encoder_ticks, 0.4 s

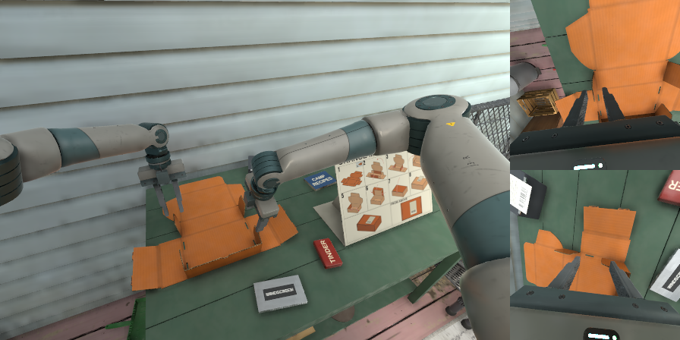R joints 97 33 -113 116 69 -66 169, 603 -126 98, 30 5 -95, -94 -16 -30, 72. L joints 95 17 -114 64 115 -80 50, 694 133 98, -21 -3 -98, 16 -99 0, 36. Torso joints 710. Base. Camera 140 -19 649, 78 -18 -60, -22 -97 0
3156,2425,765,3364,2830,1298,3975,72,3130,2247,749,2777,3351,1141,2621,36,710,0,0,2048

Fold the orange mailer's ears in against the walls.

3147,2424,758,3368,2812,1300,3985,74,3027,2142,772,2471,3400,1010,2442,31,709,0,0,2048
